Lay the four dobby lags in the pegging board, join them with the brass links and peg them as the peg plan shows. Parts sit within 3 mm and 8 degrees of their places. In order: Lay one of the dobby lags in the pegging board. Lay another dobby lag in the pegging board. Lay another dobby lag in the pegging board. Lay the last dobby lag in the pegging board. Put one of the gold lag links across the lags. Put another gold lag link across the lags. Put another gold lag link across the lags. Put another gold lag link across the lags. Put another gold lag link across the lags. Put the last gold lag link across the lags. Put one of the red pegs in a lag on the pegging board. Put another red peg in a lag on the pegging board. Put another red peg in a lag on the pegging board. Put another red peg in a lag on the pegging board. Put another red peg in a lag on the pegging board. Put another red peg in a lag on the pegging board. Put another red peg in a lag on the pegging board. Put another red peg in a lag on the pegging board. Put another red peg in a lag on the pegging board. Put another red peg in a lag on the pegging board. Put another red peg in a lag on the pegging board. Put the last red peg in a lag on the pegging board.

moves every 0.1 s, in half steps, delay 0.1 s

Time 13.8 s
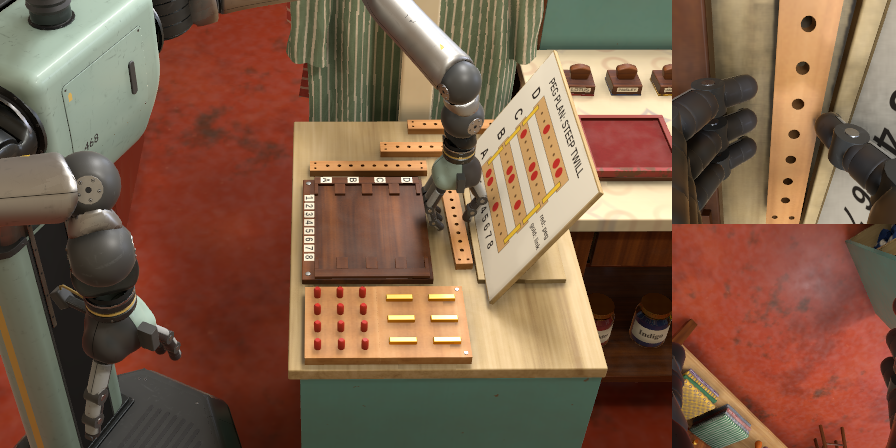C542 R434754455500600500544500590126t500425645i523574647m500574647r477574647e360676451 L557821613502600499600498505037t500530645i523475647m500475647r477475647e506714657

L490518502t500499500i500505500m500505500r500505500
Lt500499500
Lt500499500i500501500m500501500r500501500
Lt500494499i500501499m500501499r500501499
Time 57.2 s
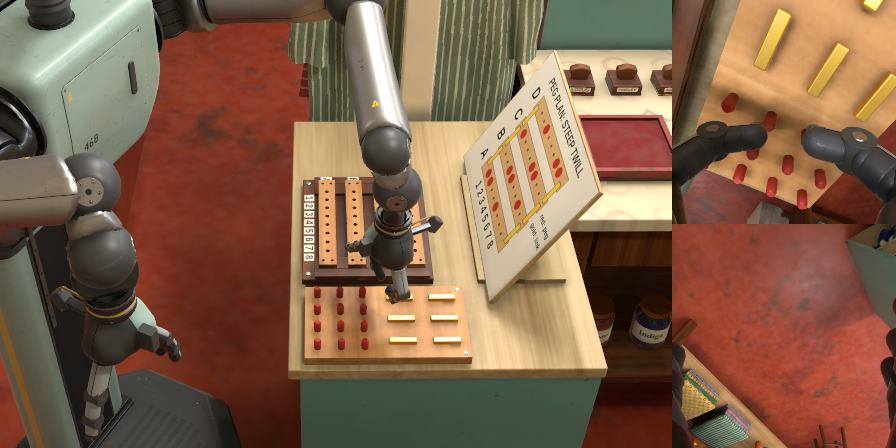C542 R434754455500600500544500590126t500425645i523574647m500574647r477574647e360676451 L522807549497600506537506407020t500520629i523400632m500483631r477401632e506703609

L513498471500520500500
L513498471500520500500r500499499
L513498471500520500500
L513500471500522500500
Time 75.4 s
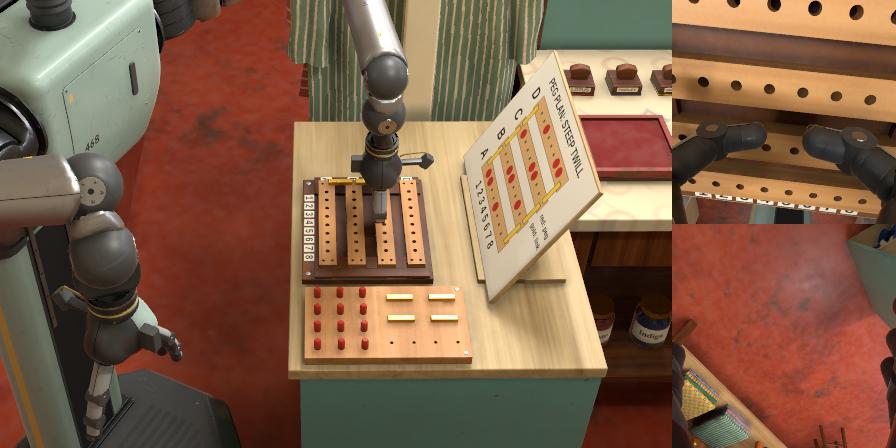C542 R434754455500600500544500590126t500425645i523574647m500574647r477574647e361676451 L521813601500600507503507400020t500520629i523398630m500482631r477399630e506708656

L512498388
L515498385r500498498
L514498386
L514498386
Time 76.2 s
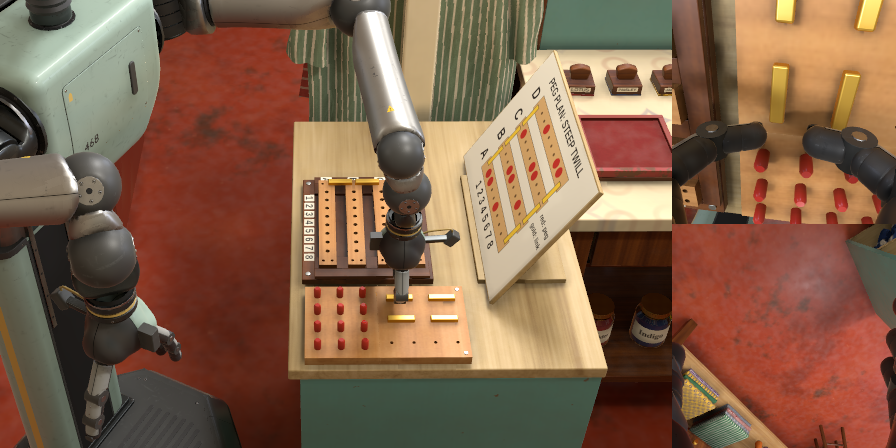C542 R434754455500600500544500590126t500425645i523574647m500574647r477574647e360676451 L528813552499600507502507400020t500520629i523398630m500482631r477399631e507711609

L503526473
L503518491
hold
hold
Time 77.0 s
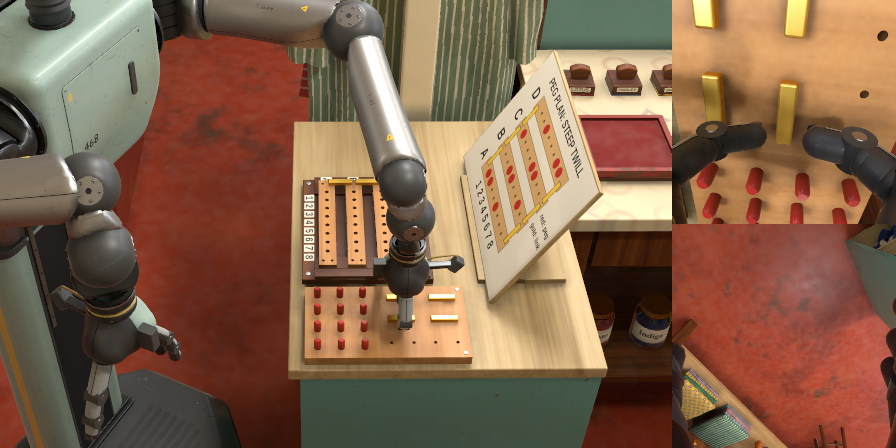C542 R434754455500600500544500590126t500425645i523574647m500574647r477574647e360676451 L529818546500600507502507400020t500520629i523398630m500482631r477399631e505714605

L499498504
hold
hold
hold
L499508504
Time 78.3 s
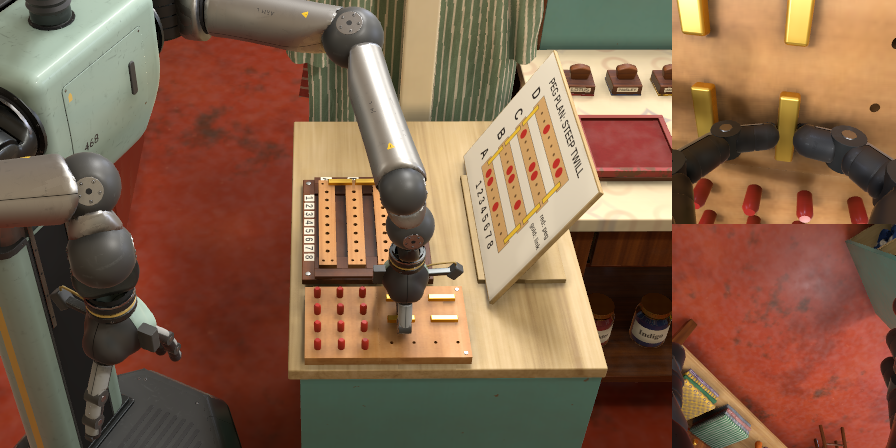C542 R434754455500600500544500590126t500425645i523574647m500574647r477574647e360676451 L529822547500600507502507400007t500515630i523398630m500490632r477400631e505717604

Lt500499498i500503502m500504496r500501501
L499500501t500497498i500505504m500505497r500503503
L499498501i500504503r500504503
L499484501r500504503
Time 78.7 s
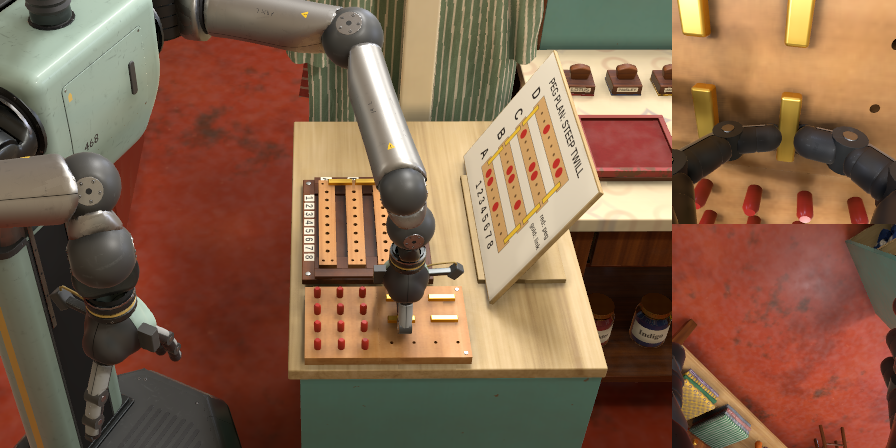C542 R434754455500600500544500590126t500425645i523574647m500574647r477574647e360676451 L529822547500600507502507400006t500515628i523405636m500491630r477402633e505717604

L497470503r500503502
L499454510i500498499r500505503
L498450523
L500464558r500505503
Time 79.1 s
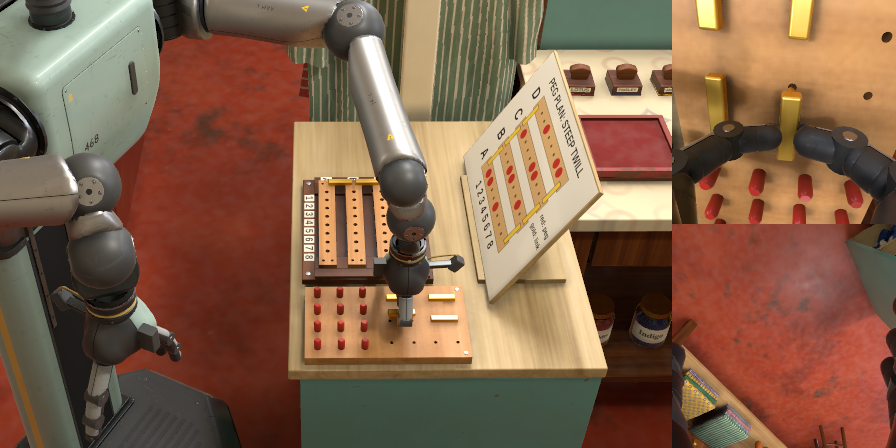C542 R434754455500600500544500590126t500425645i523574647m500574647r477574647e360676451 L529815548500600507502507400006t500515629i523408638m500491631r477408637e506711608

L501486595r500505503
L501498616
L502498623
L502498620
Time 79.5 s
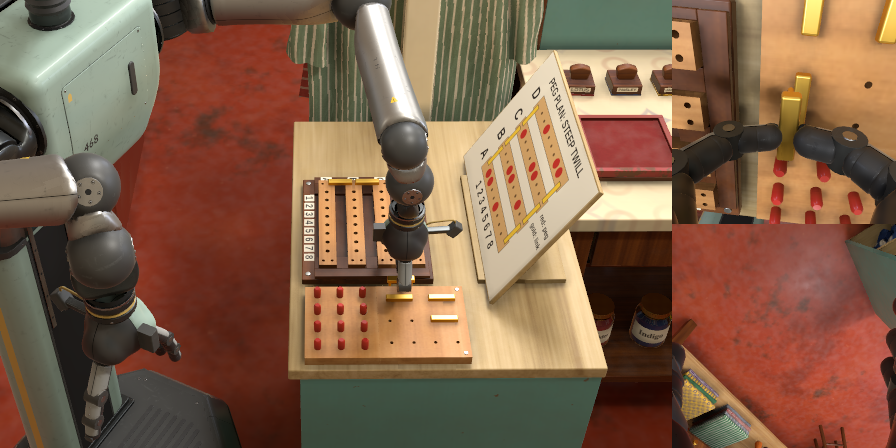C542 R434754455500600500544500590126t500425645i523574647m500574647r477574647e360676451 L529812568500600506502506400006t500515629i523406637m500491631r477413640e509708631

L499498617
L499498617e487490598
L501498622
L499500620501500501500
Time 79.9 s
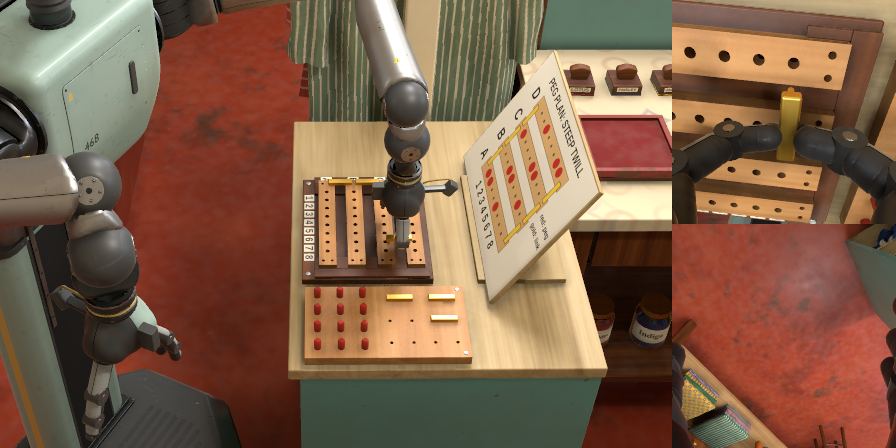C542 R434754455500600500544500590126t500425645i523574647m500574647r477574647e360676451 L530812594500600507502507400006t500515629i523406637m500491631r477413640e506707655

L502500617
L501498619
L499498615
L499500598
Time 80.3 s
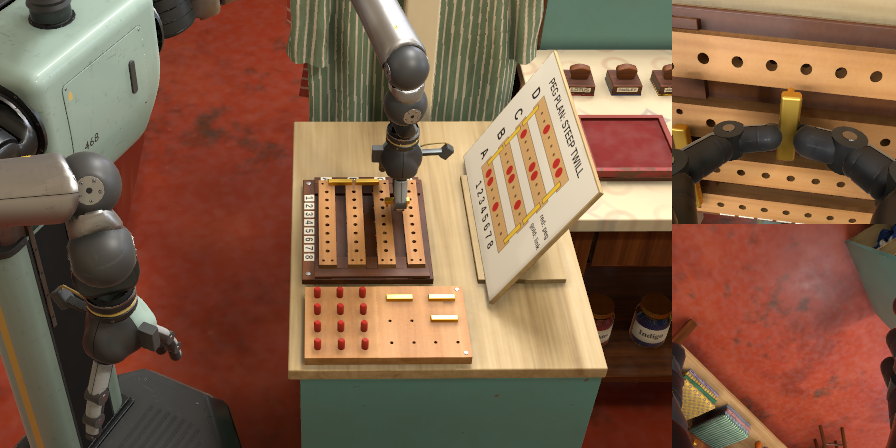C542 R434754455500600500544500590126t500425645i523574647m500574647r477574647e361676451 L530812621500600507502507400006t500515629i523406637m500491631r477413640e497708676

L499500574
L500508552
L499516530
L499512513
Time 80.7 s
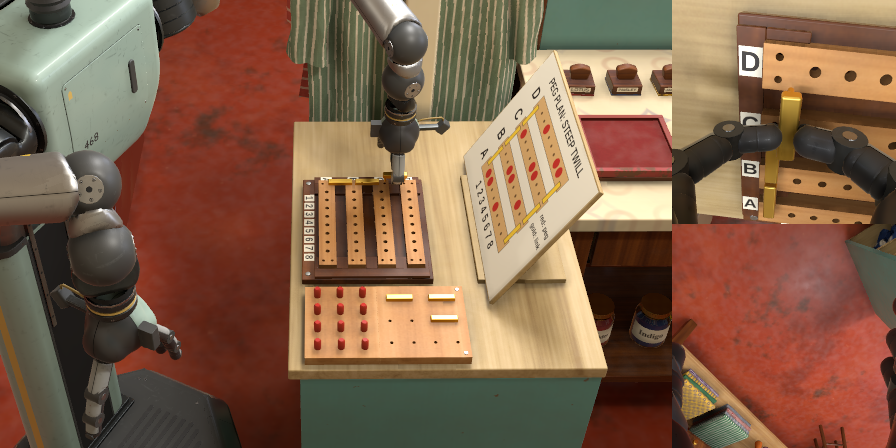C542 R434754455500600500544500590126t500425645i523574647m500574647r477574647e361676451 L530814635500600507502507400006t500515629i523406637m500491631r477413640e492710685

L499502504
hold
L497498500
hold
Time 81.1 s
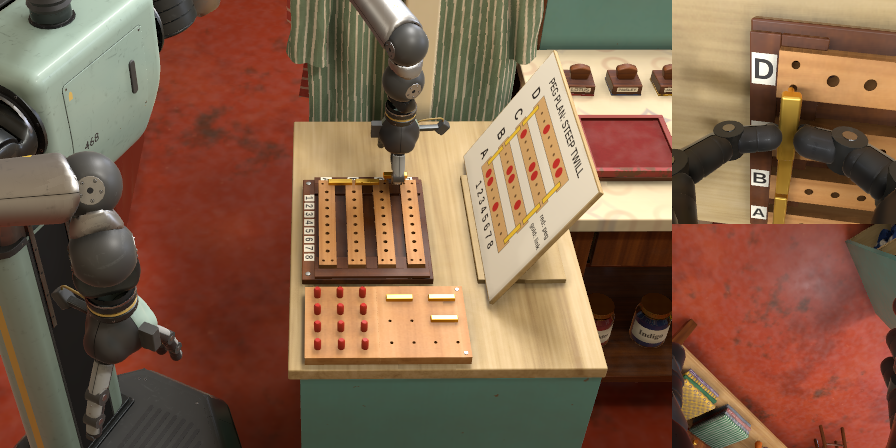C542 R434754455500600500544500590126t500425645i523574647m500574647r477574647e361676451 L530815636500600507503507400006t500515629i523406637m500491631r477413640e492711685

hold
L499498499
L497498497
hold
hold
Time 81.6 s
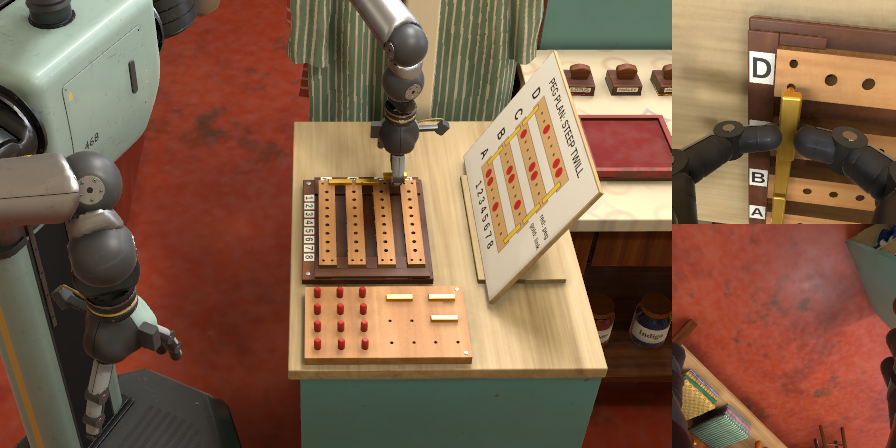C542 R434754455500600500544500590126t500425645i523574647m500574647r477574647e361676451 L530815636500600507502507400006t500515629i523406637m500491631r477413640e492711685

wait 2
L497500500497500500500
L497502500
L499504501
L499506501e505494491
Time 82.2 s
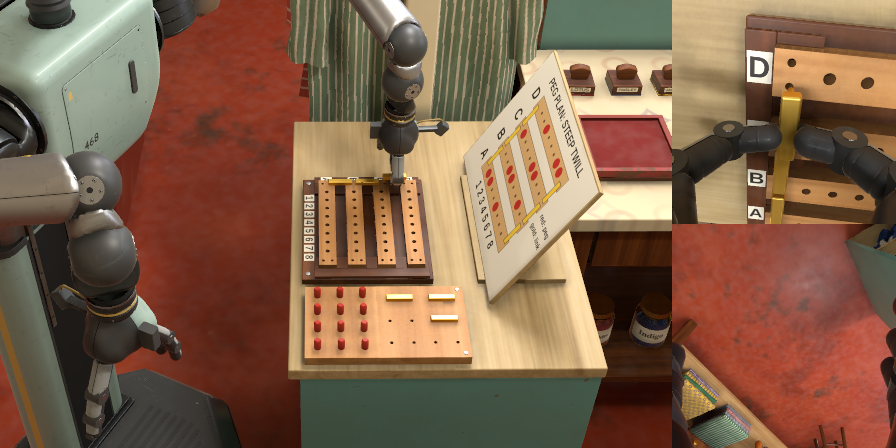C542 R434754455500600500544500590126t500425645i523574647m500574647r477574647e361676451 L530816636500600506502506400006t500515629i523406637m500491631r477413640e492711685

L497506500
L499502499
hold
hold
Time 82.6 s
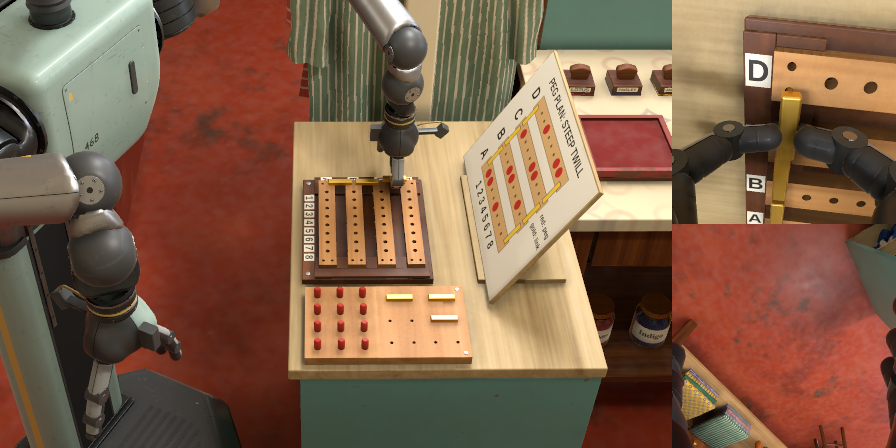C542 R434754455500600500544500590126t500425645i523574647m500574647r477574647e361676451 L530817636500600506502506400006t500515629i523406637m500491631r477413640e492710684

L499502501
L499506501m500503499e503510497
L499508501t500499500m500501500
L499508501t500501500m500499500
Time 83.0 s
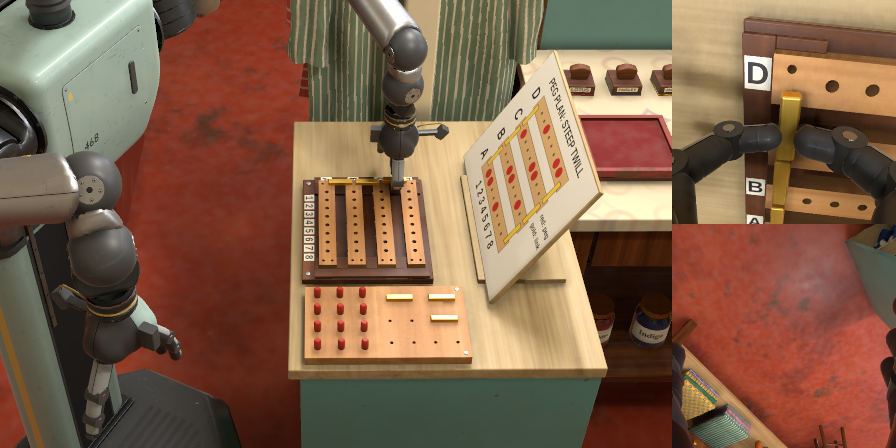C542 R434754455500600500544500590126t500425645i523574647m500574647r477574647e361676451 L530818636499600506502506400006t500515629i523406637m500491631r477413640e492712684

L499504501
Lt500502500m500499500
Lt500502500m500498500r500499499
Lt500505500i500496496m500493500r500492495
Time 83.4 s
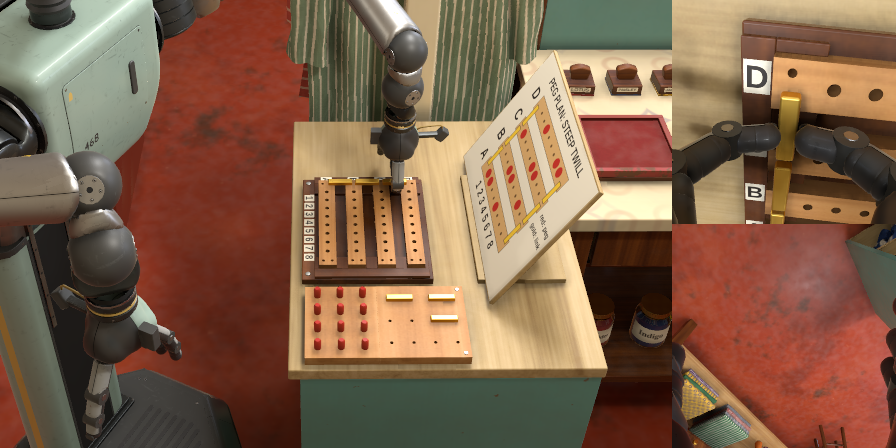C542 R434754455500600500544500590126t500425645i523574647m500574647r477574647e361676451 L530819636500600506502506400008t500516629i523406637m500490631r477413640e492712684

Lt500505500i500493495m500492500r500489493
L497494500t500503500i500493494r500489493
L500476494i500494495r500491493
L504458481
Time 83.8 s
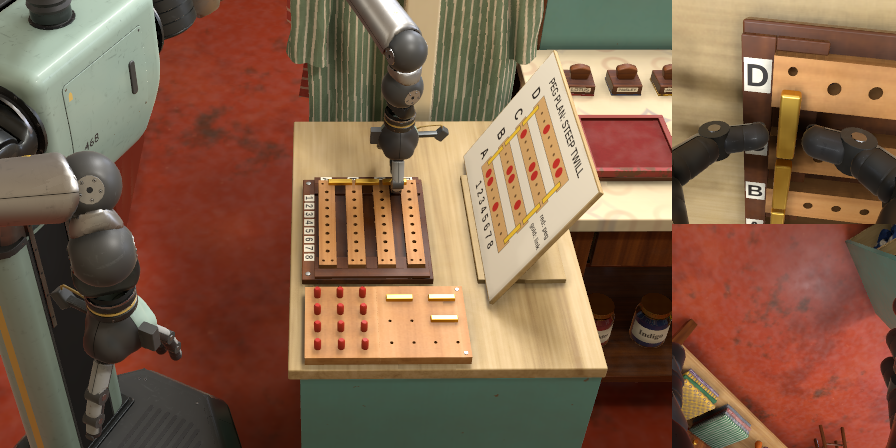C542 R434754455500600500544500590126t500425645i523574647m500574647r477574647e361676451 L530817636499600506503506400019t500520629i523400631m500483631r477401632e492711684

L511466444r500497497
L516486408r500497497
L519498389i500499499
L520500382
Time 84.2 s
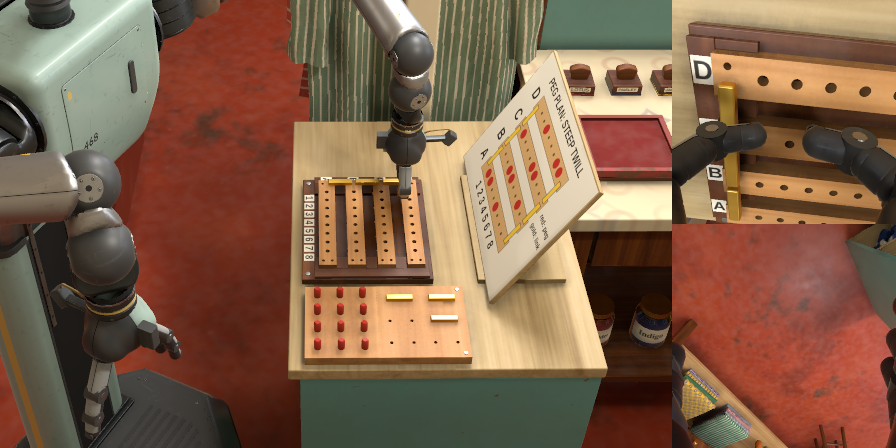C542 R434754455500600500544500590126t500425645i523574647m500574647r477574647e361676451 L534813618499600506502506400020t500520629i523398630m500482631r477400632e500709671

L519500383
L518498388501500499500
L521496385e526496382
L522498383
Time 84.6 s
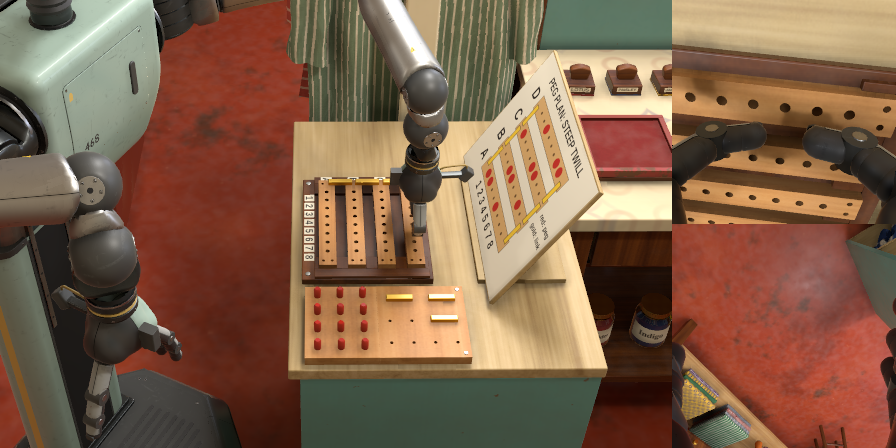C542 R434754455500600500544500590126t500425645i523574647m500574647r477574647e360676451 L539813593499600507502507400020t500520629i523398629m500482631r477400632e508709646

L522498386
L521498385r500496496
L521498388
L519498386
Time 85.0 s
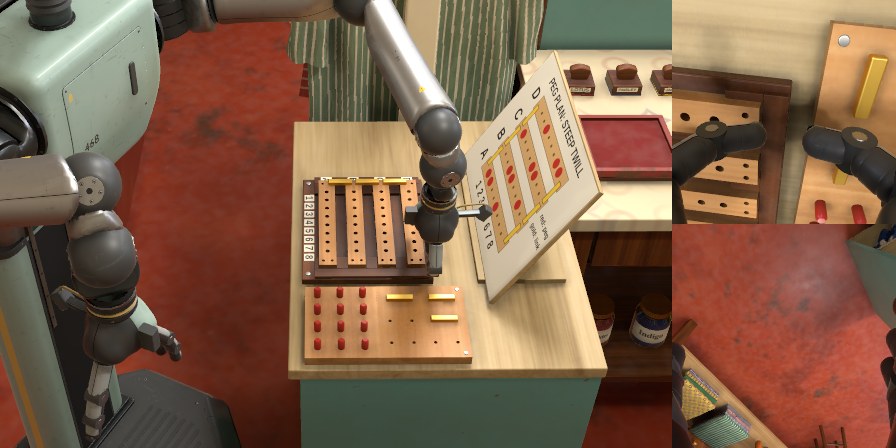C542 R434754455500600500544500590126t500425645i523574647m500574647r477574647e360676451 L544813567499600507502507400020t500520629i523398629m500482631r477400632e509711620

L517504400
L513508422
L510518449
L505524474
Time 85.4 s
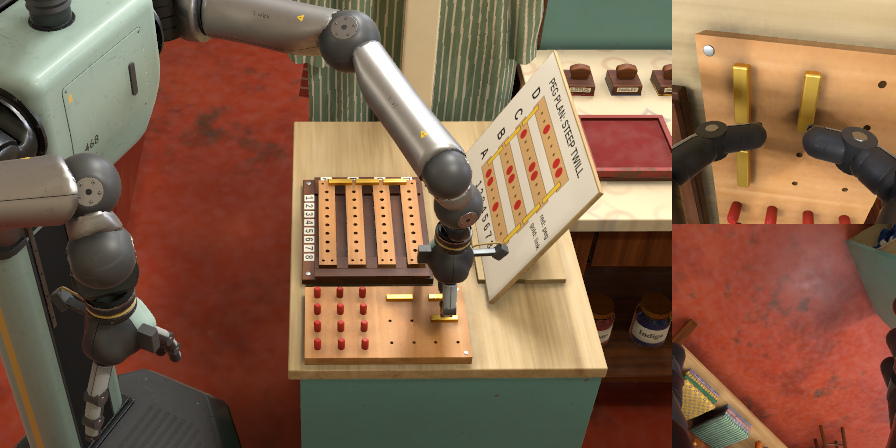C542 R434754455500600500544500590126t500425645i523574647m500574647r477574647e360676451 L547815548499600507502507400020t500520629i523398629m500482631r477400632e502717597

L501518490
hold
hold
hold
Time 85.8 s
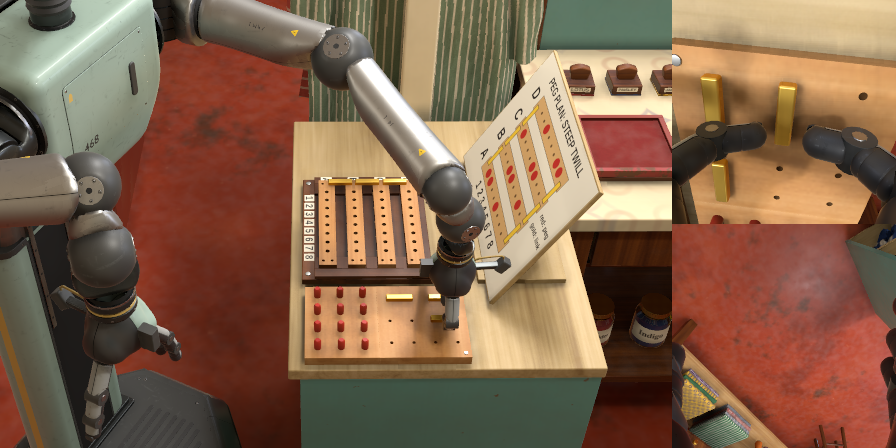C542 R434754455500600500544500590126t500425645i523574647m500574647r477574647e360676451 L548818547500600507502507400020t500520629i523398629m500482631r477400632e501720594

hold
hold
L499500507
L499500510
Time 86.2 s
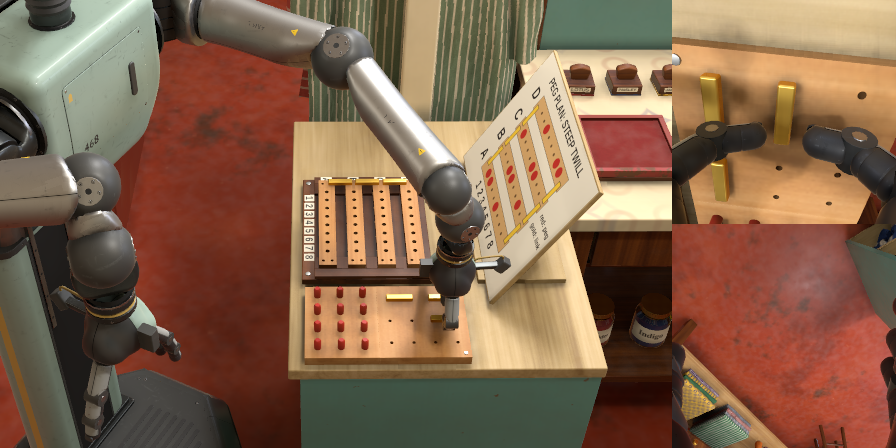C542 R434754455500600500544500590126t500425645i523574647m500574647r477574647e360676451 L548818547500600507502507400020t500520629i523397629m500482631r477400632e501720594

hold
hold
hold
L497504503
L497514503t500498500m500502500r500497498
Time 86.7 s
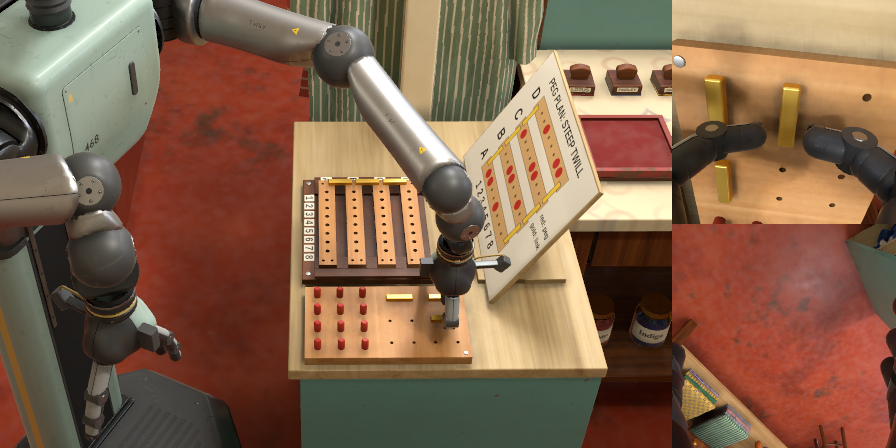C542 R434754455500600500544500590126t500425645i523574647m500574647r477574647e360676451 L548818547500600507502507400020t500520629i523397629m500482631r477400632e501720594

L497518503t500495500m500505500
L497516503m500505500
L497510503t500496500m500506500
Lt500496500m500506500
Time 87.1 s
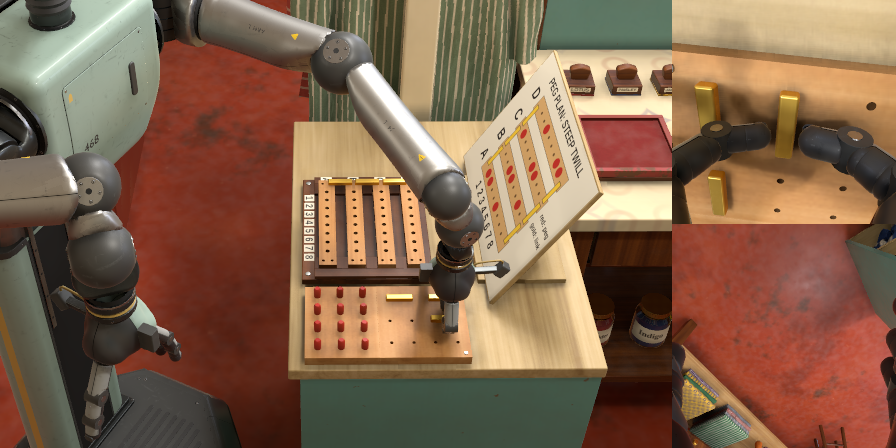C542 R434754455500600500544500590126t500425645i523574647m500574647r477574647e360676451 L548822547500600507502507400012t500516629i523398629m500486631r477398630e501722593

Lm500506500
Lt500496500m500506500
Lt500500499m500502498
Lt500499498i500504504m500505496r500504503
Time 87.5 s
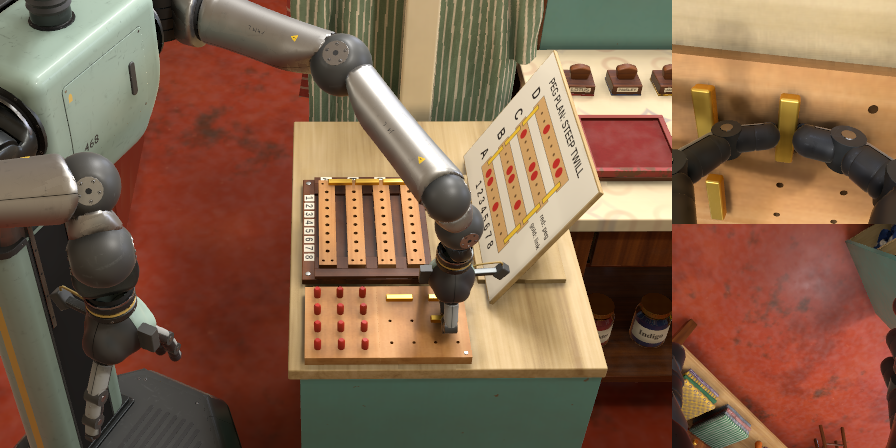C542 R434754455500600500544500590126t500425645i523574647m500574647r477574647e360676451 L548822547500600507502507400006t500514630i523397629m500490632r477398629e501722593

Li500506505r500506505
L497498503t500497499i500506505m500505498r500506505
L497484503t500497499i500506505r500506505
L496470504i500506505r500506505
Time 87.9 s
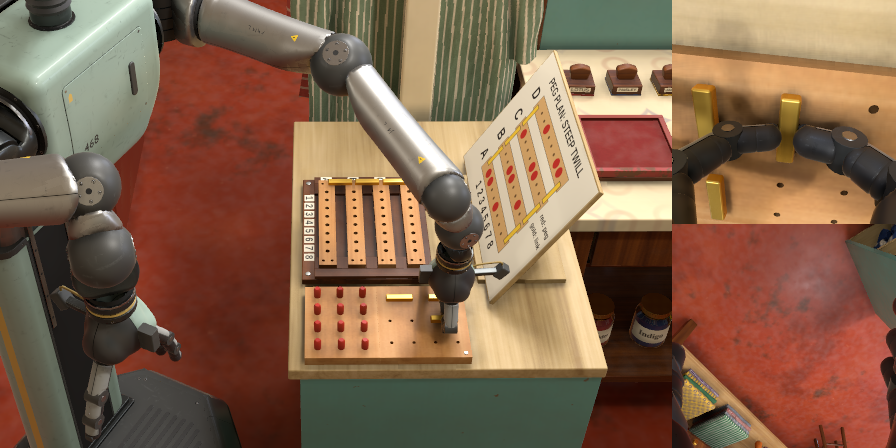C542 R434754455500600500544500590126t500425645i523574647m500574647r477574647e360676451 L548822547500600507502507400006t500515629i523403634m500491631r477403634e501722594

L488462513i500507505r500507505
L474460525i500502502r500505503
L449474543
L427488560i500501500r500502501
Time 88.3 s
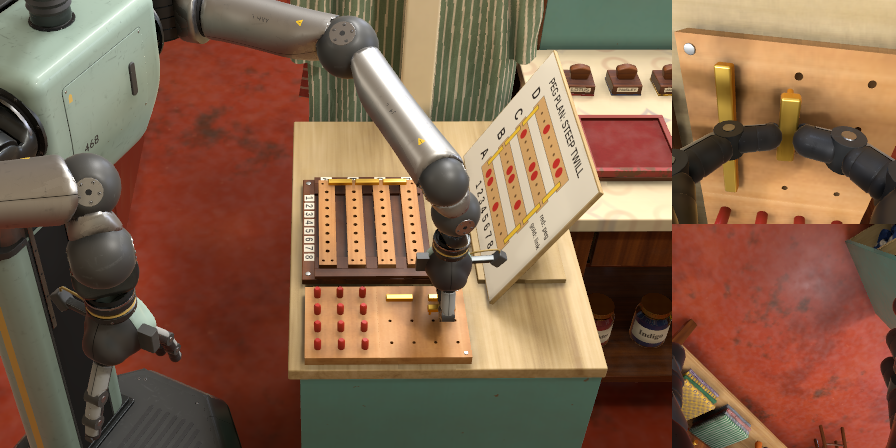C542 R434754455500600501544500590126t500425645i523574647m500574647r477574647e360676451 L544814550500600507502507400006t500515629i523408638m500491631r477410639e506714605

L414496571i500501500r500503502e523472596
L409498574e514468587
L403500574i500503502e508478579
L403500574
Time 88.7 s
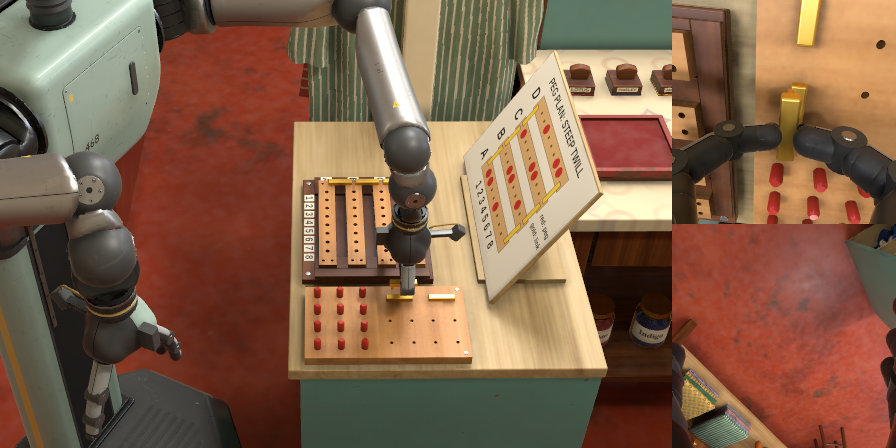C542 R434754455500600500544500590126t500425645i523574647m500574647r477574647e360676451 L525814565501600507503507400006t500515629i523409638m500491631r477413641e509708626

L412500568
L424500560
L443502546
L461504529
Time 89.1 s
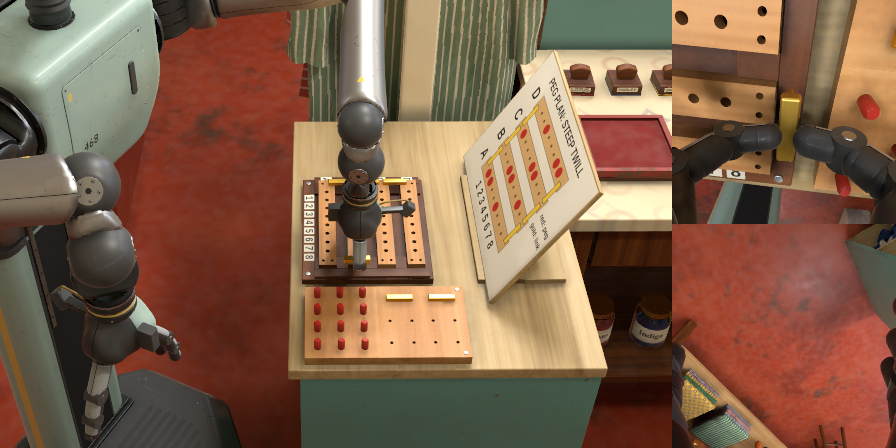C542 R434754455500600500544500590126t500425645i523574647m500574647r477574647e360676451 L507814578500600506503506400006t500515629i523412640m500491631r477413641e509708639

L479504516
hold
L497500503
hold
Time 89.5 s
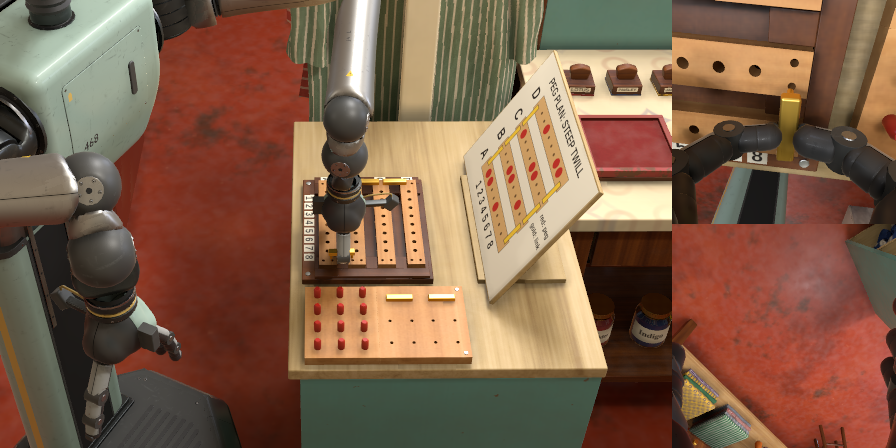C542 R434754455500600500544500590126t500425645i523574647m500574647r477574647e361676451 L503815581500600507503507400006t500515629i523412640m500491631r477414641e509709641

hold
L500500503
L501502501
L500504500497498500500
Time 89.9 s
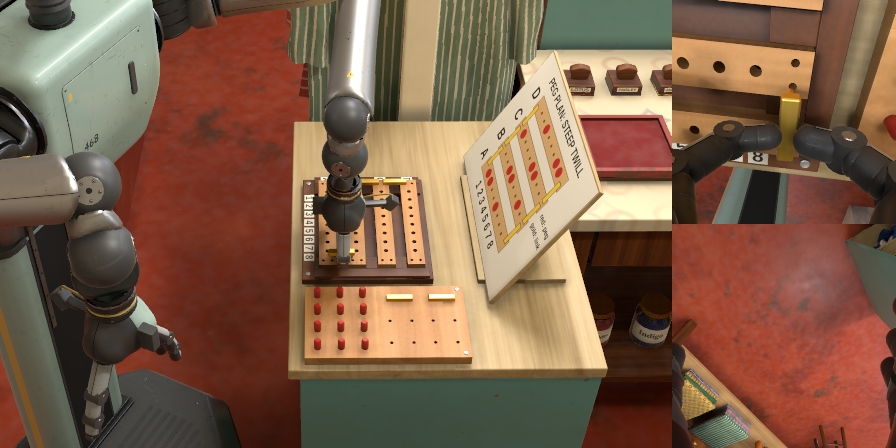C542 R434754455500600500544500590126t500425645i523574647m500574647r477574647e361676451 L503815581500600507503507400006t500515629i523412640m500491631r477414641e509709641

L499506501
L499506501500500500500
L499506501
L499504501
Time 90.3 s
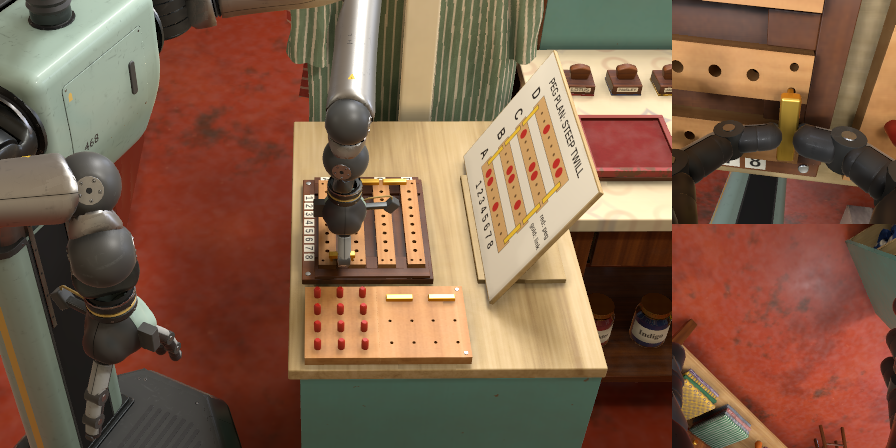C542 R434754455500600500544500590126t500425645i523574647m500574647r477574647e361676451 L503817581499600506503506400006t500515629i523412640m500491631r477414641e509710641

hold
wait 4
L500498500
hold
hold
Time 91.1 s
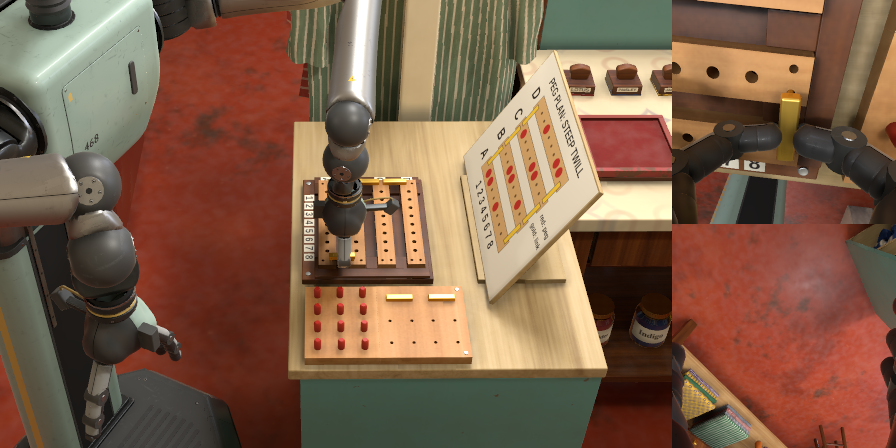C542 R434754455500600500544500590126t500425645i523574647m500574647r477574647e361676451 L504817581499600506503506400006t500515629i523412640m500491631r477414641e509711641

L499502501
L499506501m500503498
L499508501t500499499m500501499
L499506501t500501500m500499500
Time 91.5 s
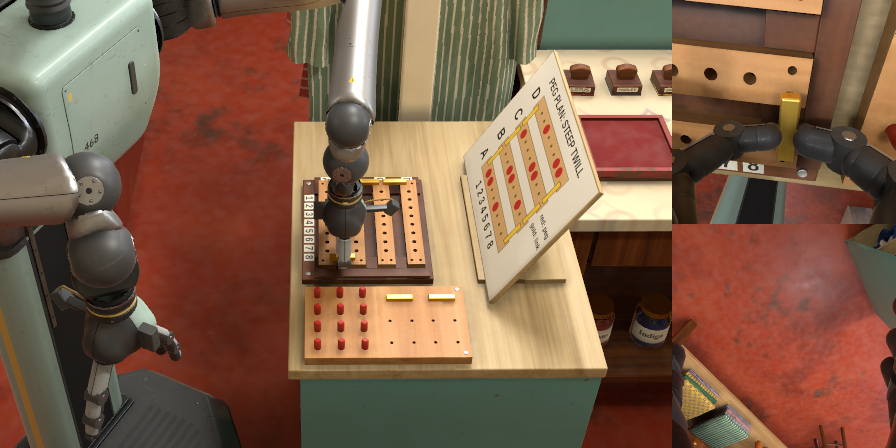C542 R434754455500600500544500590126t500425645i523574647m500574647r477574647e361676451 L504818581499600506503506400006t500515629i523412640m500491631r477414641e509711640

L497504503
Lt500502500m500499500
Lt500502500m500499500
Lt500504500m500496500
